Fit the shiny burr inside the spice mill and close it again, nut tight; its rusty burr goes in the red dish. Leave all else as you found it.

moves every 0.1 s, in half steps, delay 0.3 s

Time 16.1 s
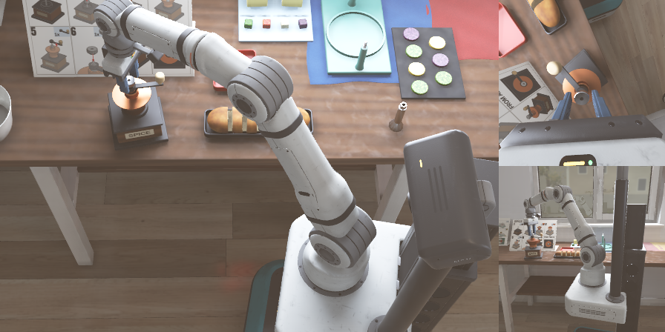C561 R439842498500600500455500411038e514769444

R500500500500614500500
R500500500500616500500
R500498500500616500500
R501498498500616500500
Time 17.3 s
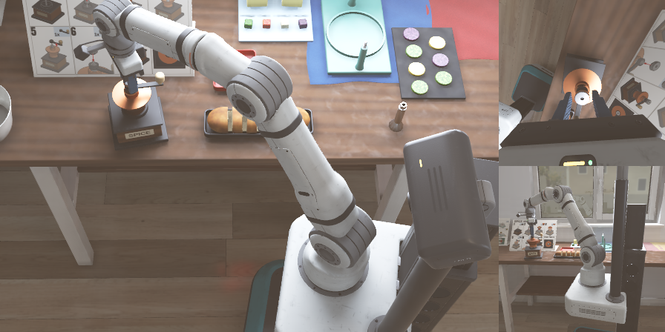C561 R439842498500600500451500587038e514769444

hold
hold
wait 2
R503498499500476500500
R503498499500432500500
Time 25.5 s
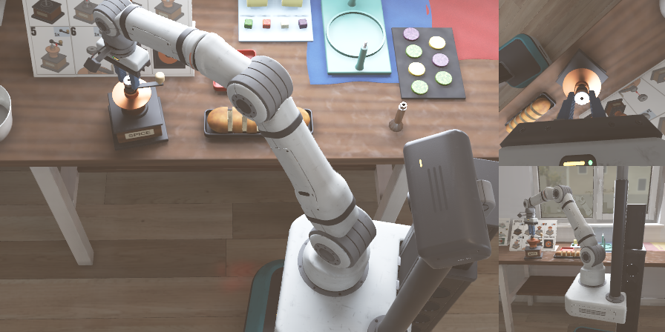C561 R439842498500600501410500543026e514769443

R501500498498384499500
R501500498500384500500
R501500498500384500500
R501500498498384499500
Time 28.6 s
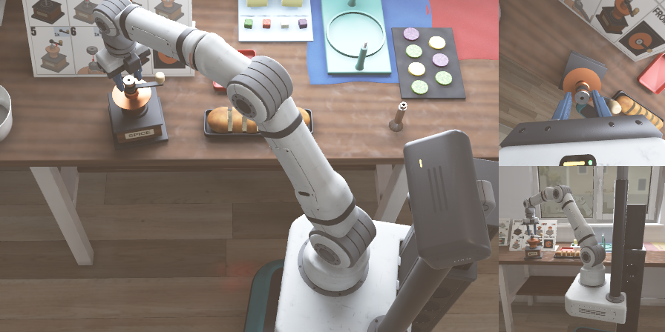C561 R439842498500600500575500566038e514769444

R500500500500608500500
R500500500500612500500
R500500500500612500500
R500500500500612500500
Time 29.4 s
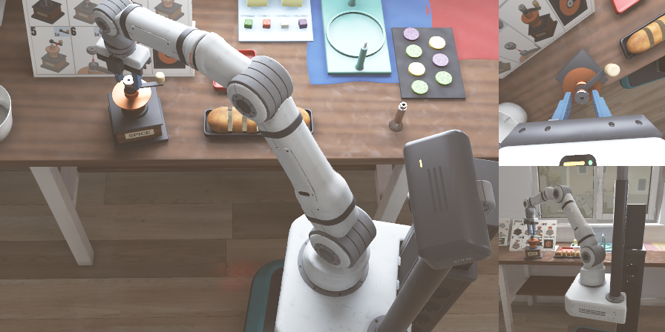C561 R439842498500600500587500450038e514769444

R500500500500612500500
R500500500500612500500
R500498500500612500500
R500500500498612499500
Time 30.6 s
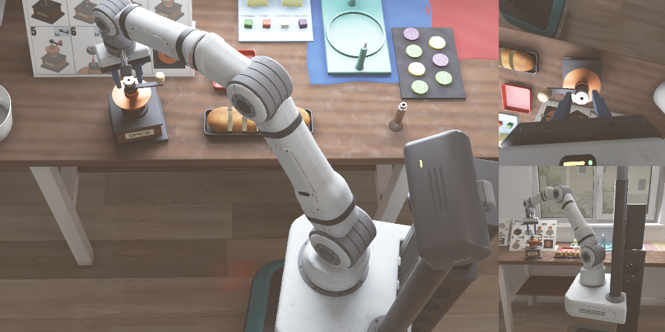C561 R439841498500600500403500476038e514769444

R501498498500610500500
R500500500500604500500
R500500500500568500500
hold
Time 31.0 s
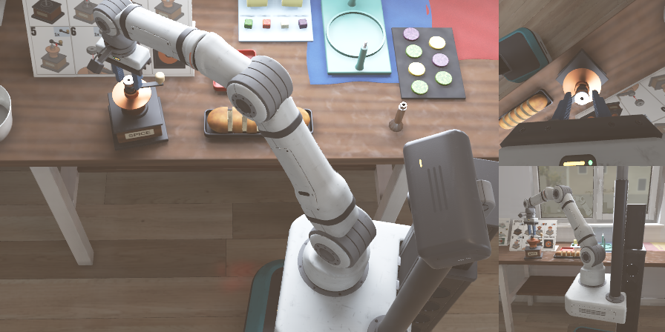C561 R440842498500600500415500553038e514769444

R500500500500504500500
R500500500
R500500500500500500462
hold
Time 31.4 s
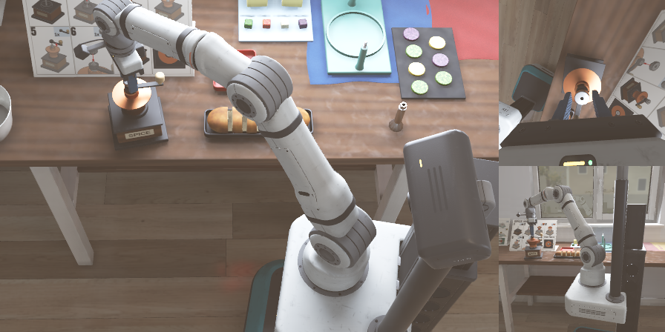C561 R439841498500600500450500587038e514769444

hold
hold
hold
hold
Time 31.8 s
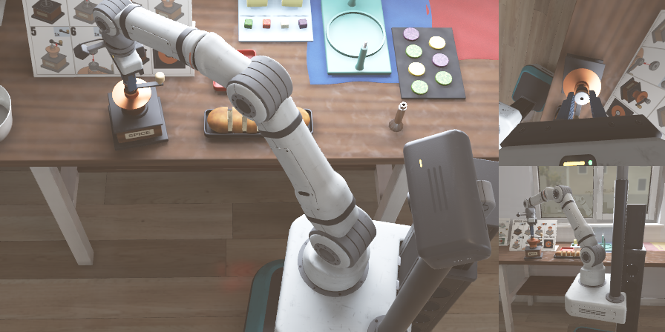C561 R439842498500600500451500587027e514769444

R501500498500476500500
R501500498500432500500
R501500498500398500500
R500500500500386500500
R500500500500384500500
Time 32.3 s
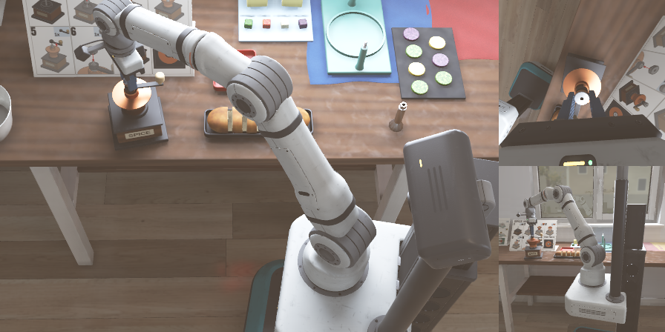C561 R439842498500600500441500581026e514769444

R500500500500384500500
R500500500500384500500
R500500500500386500500
R500500500500386500500
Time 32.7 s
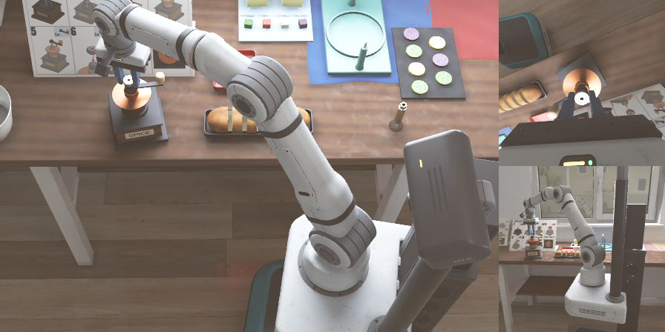C561 R439842498500600500401500513026e514769444

R500500500500384500500
R500500500499384502500
R500500500497384501500
R500500500498386499500
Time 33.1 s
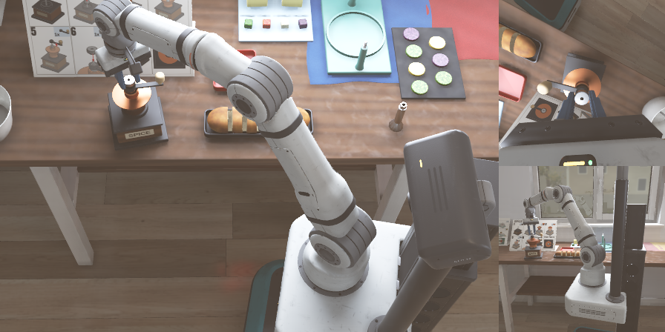C561 R439841498500600501422500437026e514769443

R500500500500386500500
R498500499499384502500
R498500499500384500500
R499500497500386500500
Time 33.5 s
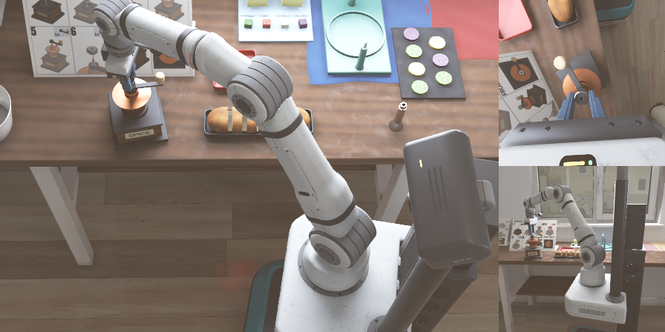C561 R440841498500600500493500400026e514769444

R499500497498386499500
R499500497498384499500
R501500498498384499500
R501500498498384499500
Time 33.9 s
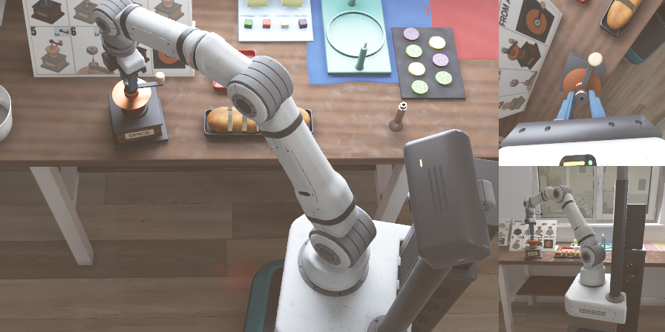C561 R439841498500600500568500426026e514769443

R501500498498384499500
R501500498498384499500
R501500498498386499500
R501500498498410499500
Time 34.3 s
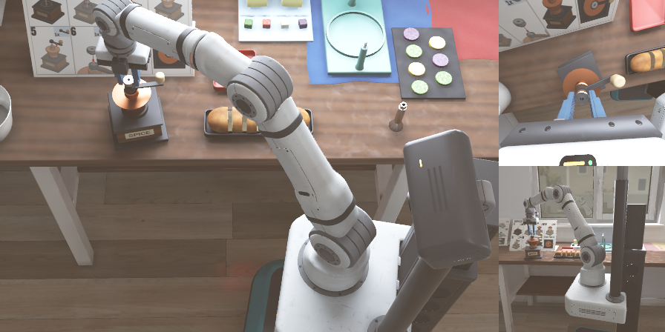C561 R439841498500600500600500500026e514769444

R501500498500452500500
R501500498500486500514
R501500498500498500512
hold
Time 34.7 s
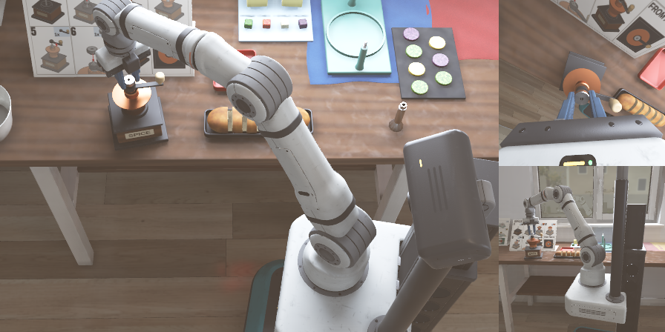C561 R439841498500600500577500564026e514769444

hold
hold
hold
hold
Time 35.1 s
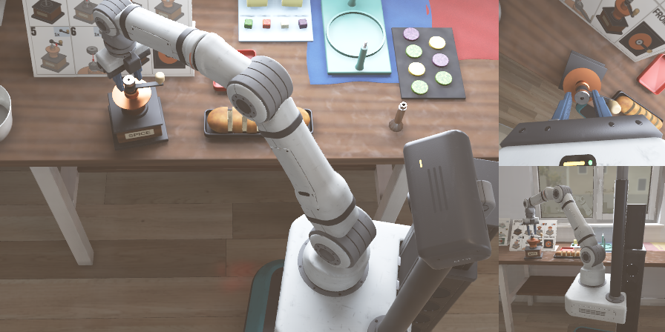C561 R439841498500600500575500566038e514769444

hold
R500500500500518500500
R500498500500538500500
R500498500500568500500
R500500500500594500500
R500500500500608500500
R500500500500612500500
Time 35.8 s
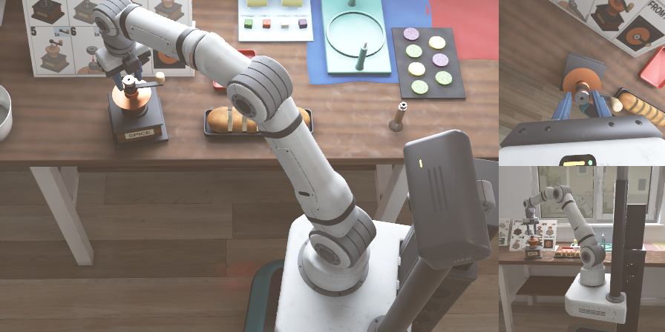C561 R439841498500600500583500556038e514769444

R500498500500612500500
R500500500500612500500
R502500501500612500500
R502500501500612500500
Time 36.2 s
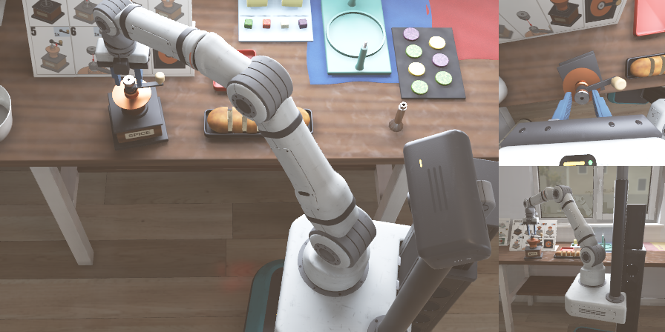C561 R439841498500600500599500488038e514769444

R500498500500612500500
R500500500500612500500
R500500500500610500500
R500500500500610500500
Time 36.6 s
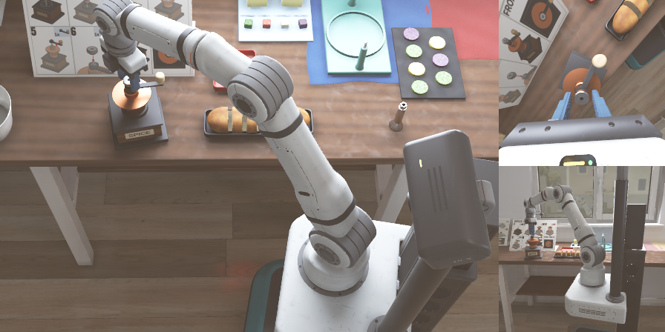C561 R439841498499600500561500421038e514769444

R500498500498612499500
R500500500498612499500
R500500500500612500500
R501500498501612498500
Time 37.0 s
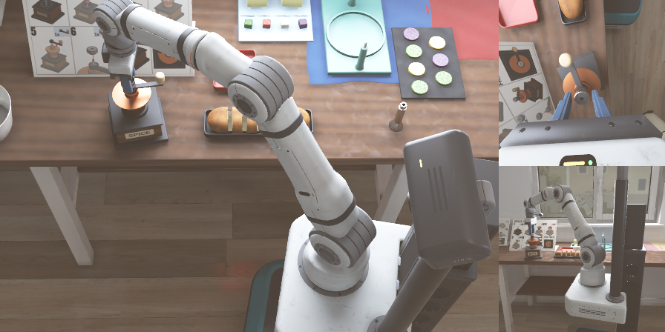C561 R439841498499600500487500401038e514769443

R501498498500612500500
R500500500500610500500
R502500501500610500500
R500500500500612500500
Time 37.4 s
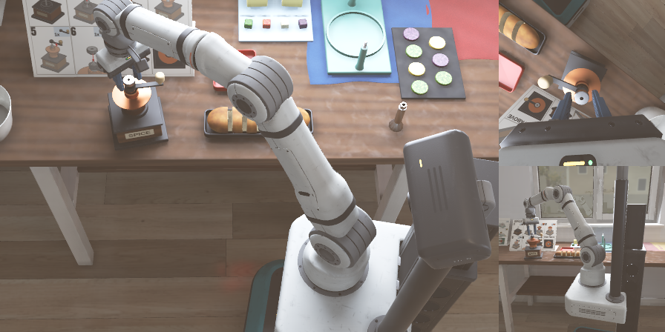C561 R439841498500600500420500441038e514769443

R500500500500612500500
R500500500500612500500
R500500500500612500500
R500498500500604500500
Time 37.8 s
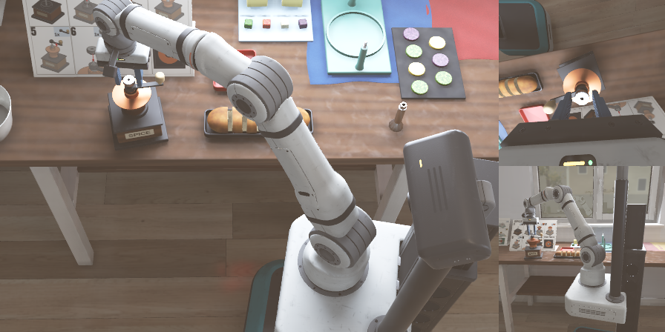C561 R439841498500600500401500515038e514769444

R500498500500568500500
hold
hold
hold
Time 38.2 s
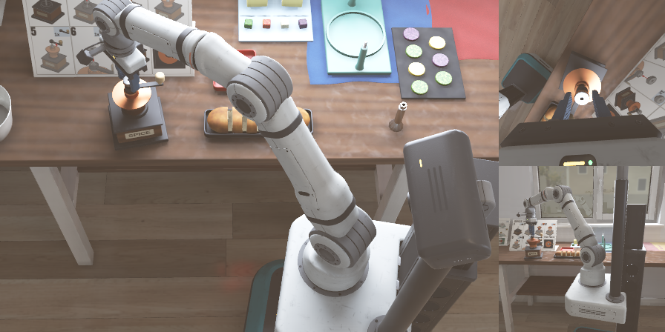C561 R439841498500600500440500580038e514769444

R500500500500500500462
hold
hold
hold
hold
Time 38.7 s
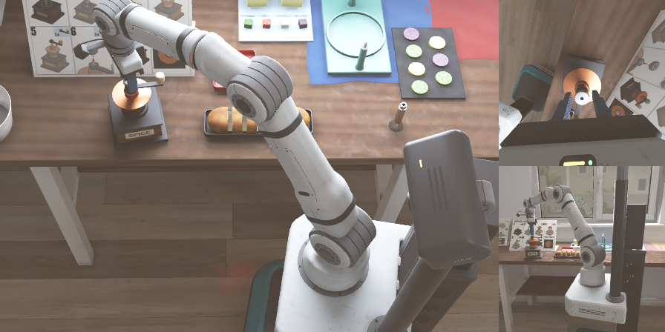C561 R439841498500600500451500587038e514769444

hold
R503498499500490500500
R502494501500476500500
R502492501500448500500
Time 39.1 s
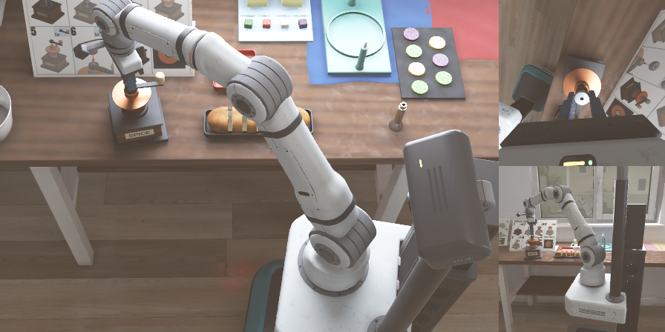C561 R439841498500600500451500587026e514769444

R502492501500418500500
R500492500500396500500
R500492500500390500500
R500492500500388500500
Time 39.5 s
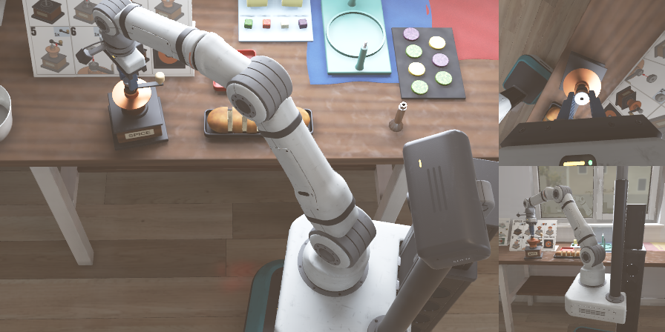C561 R439841498500600500430500571026e514769444

R500492500500388500500
R500492500499388502500
R500492500499388502500
R500492500500388500500
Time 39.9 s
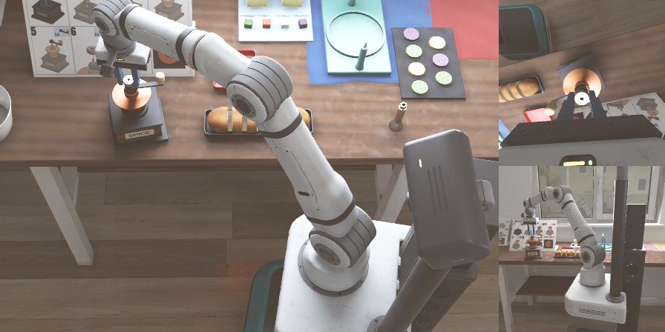C561 R439841498500600500400500501026e514769444

R500492500500388500500
R500492500499388502500
R500492500499388502500
R500492500499390502500
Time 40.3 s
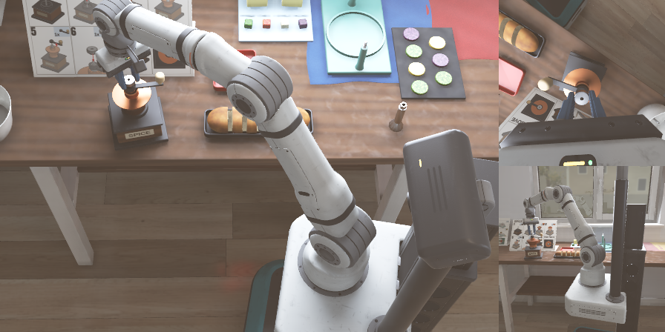C561 R440841498500600500429500430026e514769443

R500494500499390502500
R498494499499388502500
R498494499500388500500
R499494497500388500500
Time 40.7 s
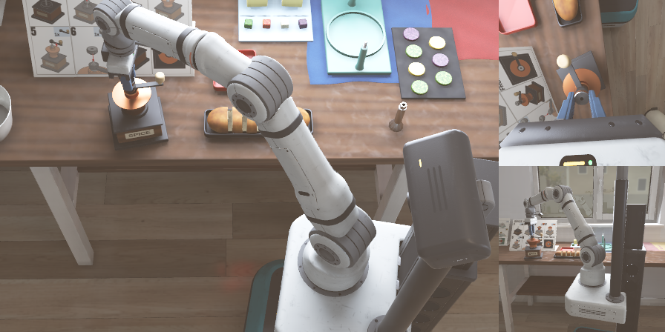C561 R440841498500600500500500400026e514769444

R499494497499388502500
R499494497497388501500
R499494497497388501500
R501494498500388500500
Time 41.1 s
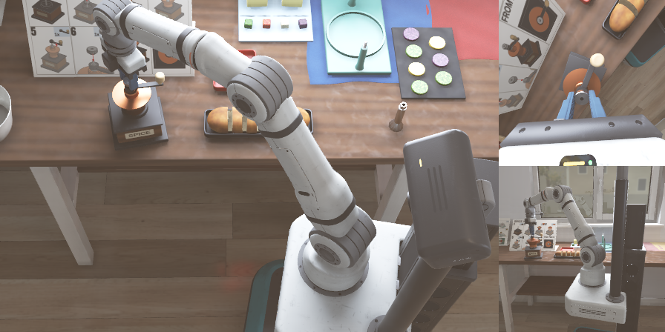C561 R440841498500600500571500430026e514769444

R501494498500388500500
R501494498500388500500
R501494498500388500500
R501494498498412499500
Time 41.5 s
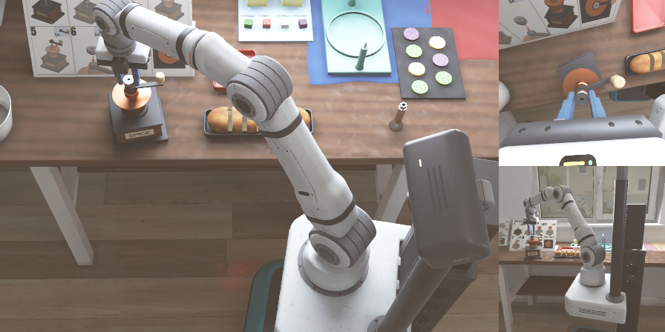C561 R439841498500600500600500502026e514769444

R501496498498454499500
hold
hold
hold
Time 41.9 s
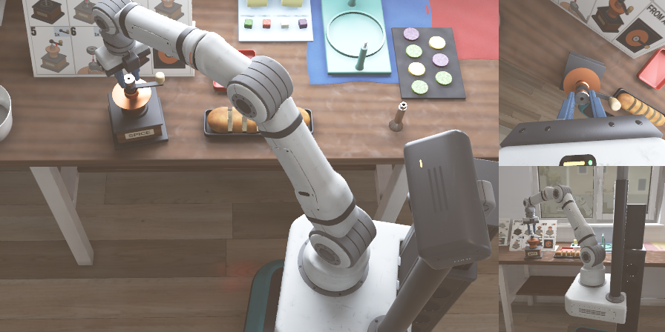C561 R439840498500600500576500565026e514769444

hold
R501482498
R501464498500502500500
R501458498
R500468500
